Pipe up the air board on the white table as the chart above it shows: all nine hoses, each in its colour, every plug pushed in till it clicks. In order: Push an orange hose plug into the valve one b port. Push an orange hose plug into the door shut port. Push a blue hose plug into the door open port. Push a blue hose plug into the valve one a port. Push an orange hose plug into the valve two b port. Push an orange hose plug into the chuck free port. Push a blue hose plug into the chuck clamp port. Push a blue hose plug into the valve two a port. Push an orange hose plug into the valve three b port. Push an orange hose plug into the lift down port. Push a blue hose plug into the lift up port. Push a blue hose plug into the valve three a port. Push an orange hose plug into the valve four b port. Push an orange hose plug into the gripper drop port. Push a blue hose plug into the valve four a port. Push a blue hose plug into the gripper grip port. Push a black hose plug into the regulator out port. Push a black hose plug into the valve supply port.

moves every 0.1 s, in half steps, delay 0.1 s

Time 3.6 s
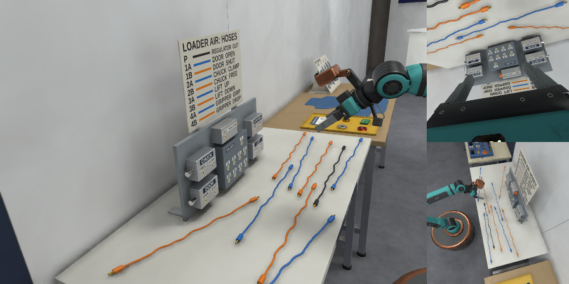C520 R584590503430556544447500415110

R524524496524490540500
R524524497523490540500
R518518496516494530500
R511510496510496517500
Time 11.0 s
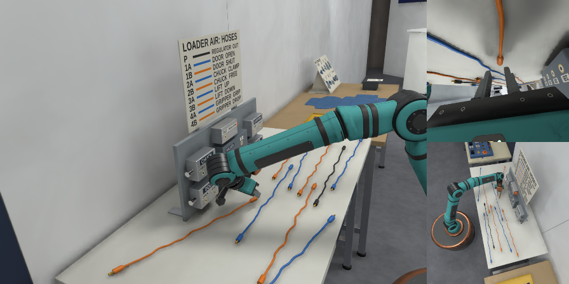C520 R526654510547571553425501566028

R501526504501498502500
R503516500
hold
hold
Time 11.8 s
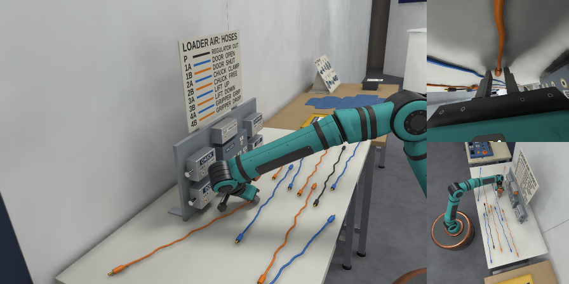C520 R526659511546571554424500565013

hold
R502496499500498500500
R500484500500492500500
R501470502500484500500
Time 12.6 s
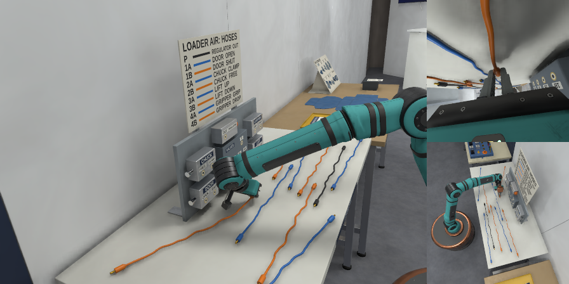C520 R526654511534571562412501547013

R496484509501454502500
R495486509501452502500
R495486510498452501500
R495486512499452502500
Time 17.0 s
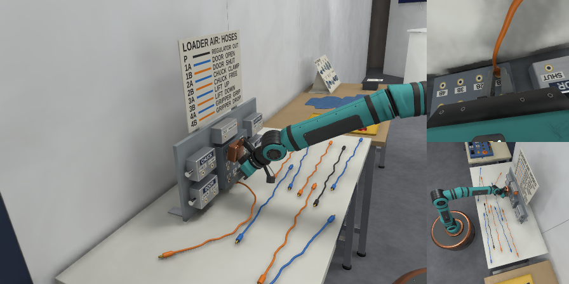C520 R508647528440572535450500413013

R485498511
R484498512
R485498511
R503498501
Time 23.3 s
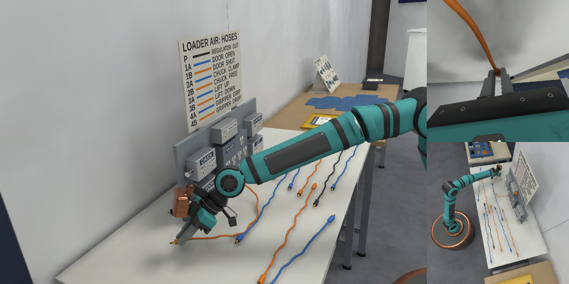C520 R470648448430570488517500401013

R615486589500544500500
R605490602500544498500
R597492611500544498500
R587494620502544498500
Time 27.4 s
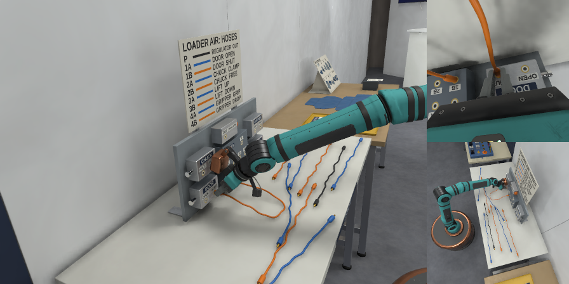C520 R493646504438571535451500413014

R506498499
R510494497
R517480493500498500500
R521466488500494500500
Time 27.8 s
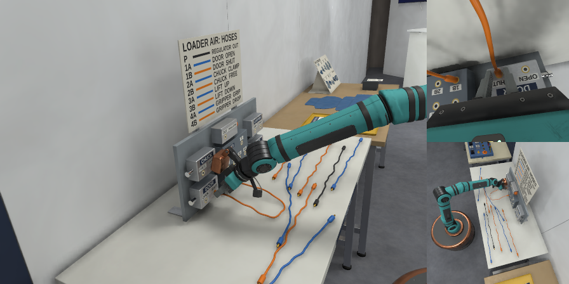C520 R494646504438570535451500413024

R527458483500482500500
R530462476500468500500
R530472471500458500500
R529480467500454500500
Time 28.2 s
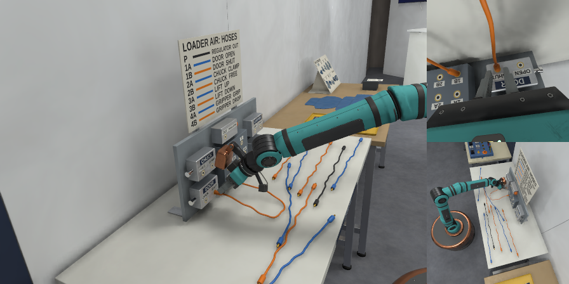C520 R498640501435571527462500408024

R526490462500454500500
R525496459500454500500
R525500457500454500500
R524504458498454500500
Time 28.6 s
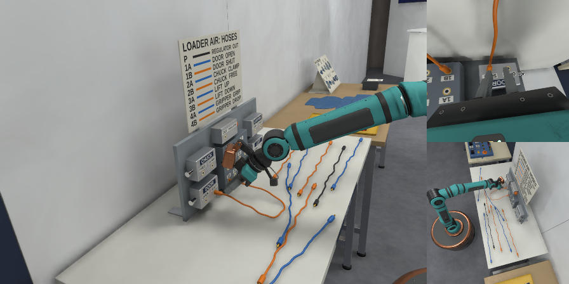C520 R503639494430571509488501401024

R522506456498452500500
R521506456498452500500
R520506455500452500500
R521508456500454500500
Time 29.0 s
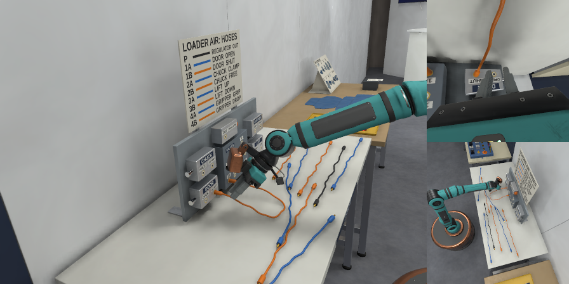C520 R507640486431571487519500402024

R521508455500454500500
R520508456498452499500
R519508456498452499500
R520510456498452499500
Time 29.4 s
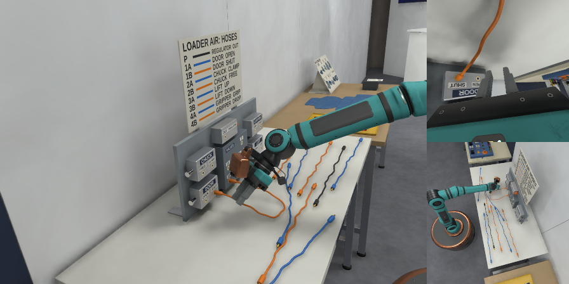C520 R510642478437571468545500411024

R522510457500454500500
R523510458500454500500
R522508457500454500500
R522506459498456499500
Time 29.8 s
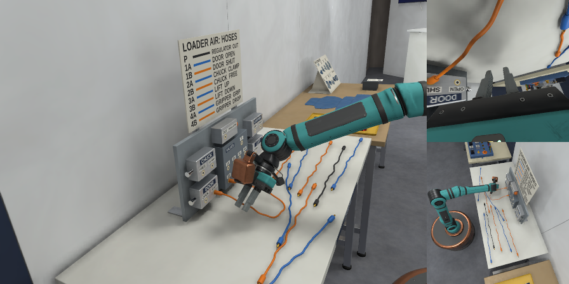C520 R512644472446571454565501424024

R516502471499468499500
hold
hold
hold
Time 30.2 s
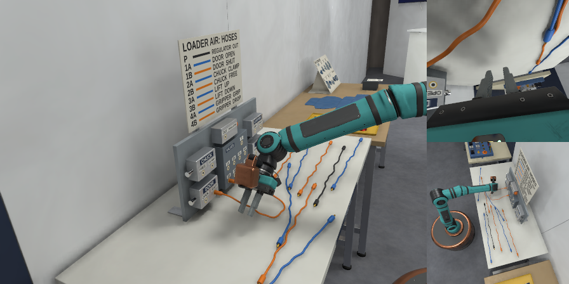C520 R514645467455571445577500436024

R523490497500496500500
R548482492500490500500
R580478484500484500500
R599484480500482500500
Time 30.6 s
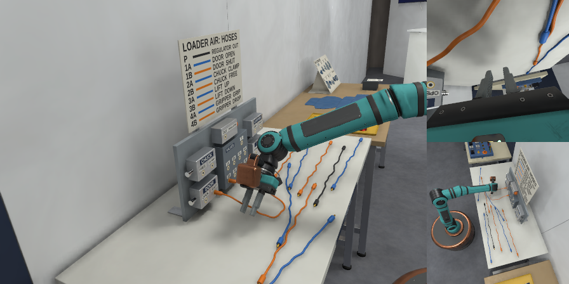C520 R521643466458571443580500440024

R610498477500480500500
R610512479500480500500
R596516482500482500500
R576512486499486498500
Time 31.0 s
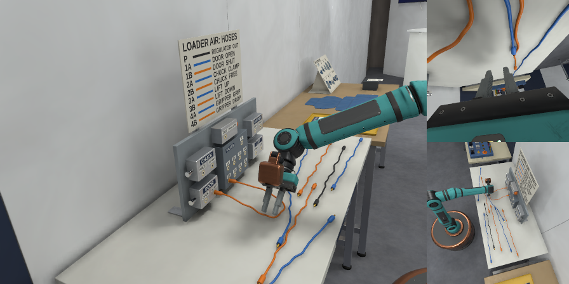C520 R539644462464570439586500449024

R546504491501490497500
hold
hold
R503498501500500500500
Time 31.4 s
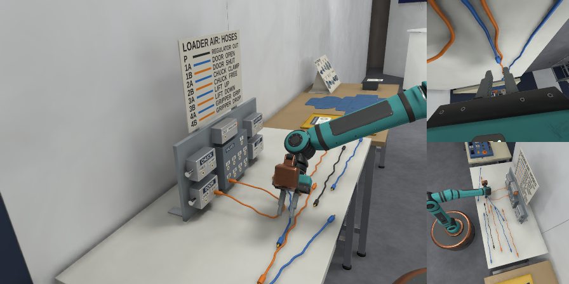C520 R544645461467571438588500453024

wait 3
R502498499
hold
R503498496
hold
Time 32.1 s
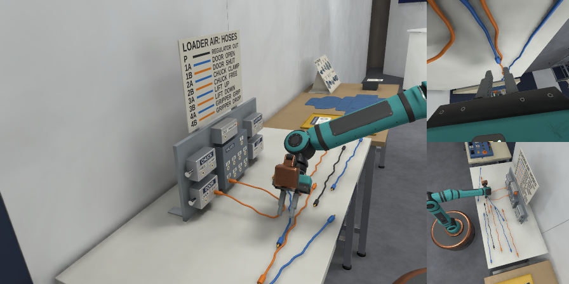C520 R544645461467571438588500453024

hold
hold
R490504478
R478512455500498500500
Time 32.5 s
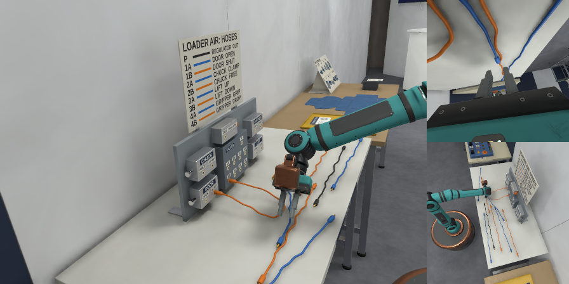C520 R544645460467571438588500453024

R467522429500496500500
R462530420
R467536427501496502500
R475538443
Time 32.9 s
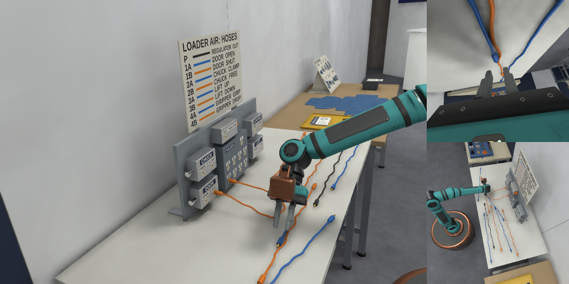C520 R537651447469571437589500455024

R485538467
R494534483498500501500
R500526496
R502520499
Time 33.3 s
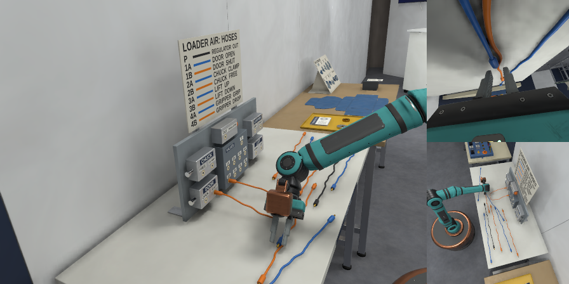C520 R536657443469571437590500455024

R504512504
R507504510
R511498517
R513496522
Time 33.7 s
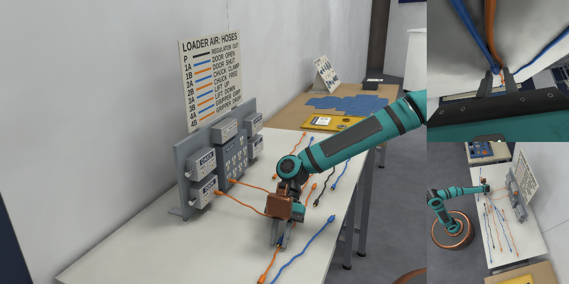C520 R536659445468571437589500455024

R515498526
R515498526
R512498519
hold
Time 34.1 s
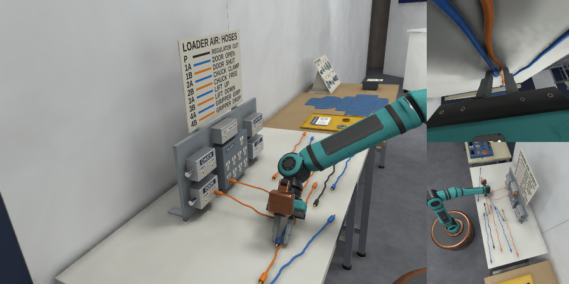C520 R538659449468571437589500455024

hold
hold
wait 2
R503496501
hold
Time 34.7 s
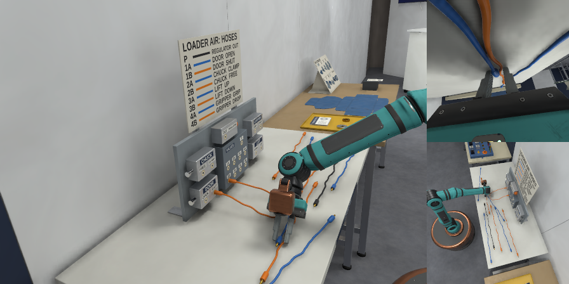C520 R538659449468571437589500455024

hold
hold
hold
R503496501500500500476
hold
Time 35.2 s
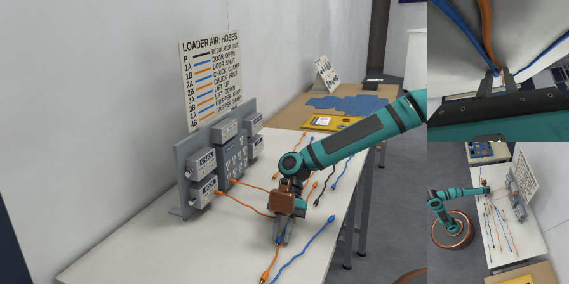C520 R538659449468571437589500455023

hold
hold
R502488499500504500500
R501466502500510500500
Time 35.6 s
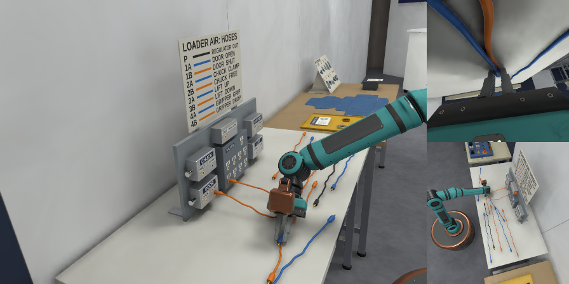C520 R538659449468571437589500455014

R495450507500522500500
R486444516501534502500
R475452526501542502500
R467462533501546502500
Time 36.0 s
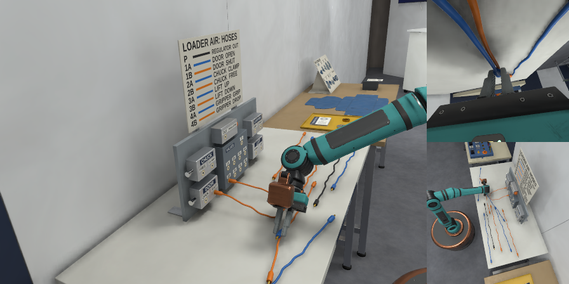C520 R536650452458571443581500441014

R461472539500548500500
R457480542500548500500
R456486543501548501500
R454488543500548503500
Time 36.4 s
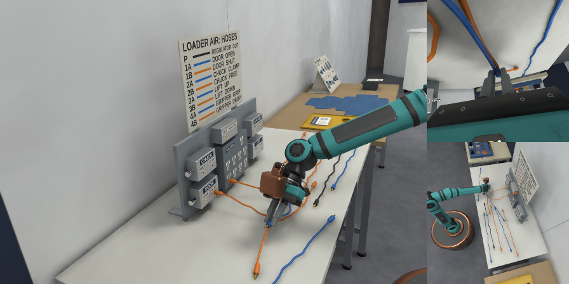C520 R530647458446571455564499423014

R454490543500550503500
R455492542502550501500
R455492544502548501500
R454494543502548501500
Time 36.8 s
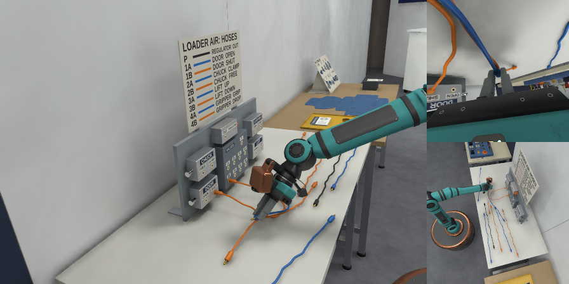C520 R521646466434571475536500407014

R454496542501548503500
R454496541499548502500
R454494541502548502500
R453494542500548500500
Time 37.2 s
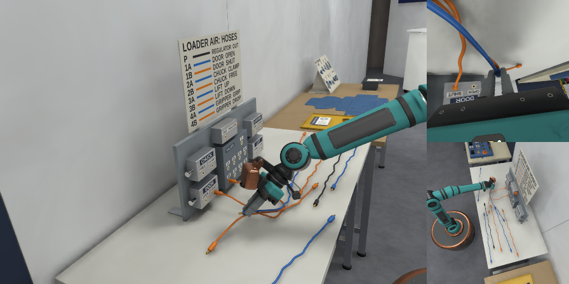C520 R513646472430571491512499401014

R453496540502548500500
R452496540502548500500
R452496539502548500500
R451498541500550502500
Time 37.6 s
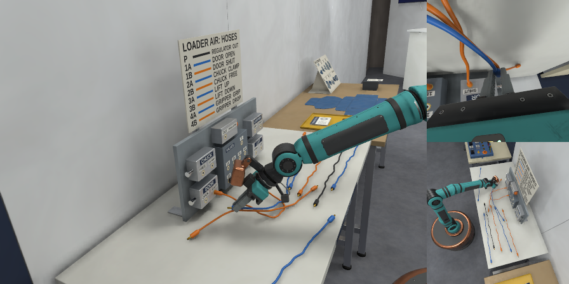C520 R505646479431571512483500401014

R449498539500548502500
R448498538502546499500
R452496532502538499500
R459496527
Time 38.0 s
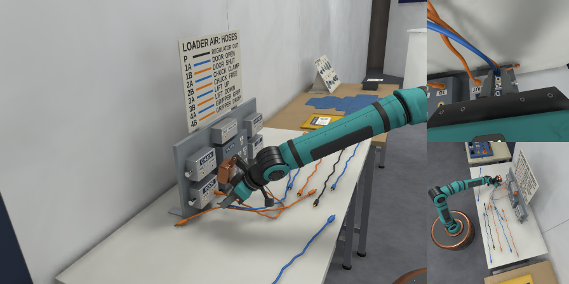C520 R495646486438571532454500411014

R473496518501510502500
hold
R496496505
hold
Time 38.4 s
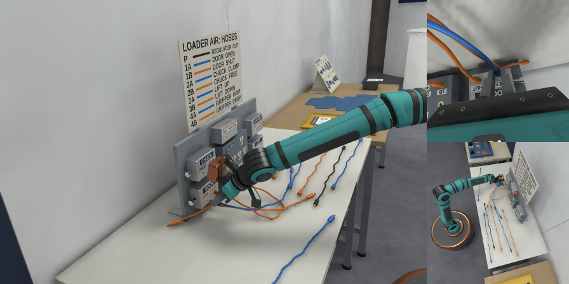C520 R491646489439571535451500413014

hold
hold
hold
R501498502
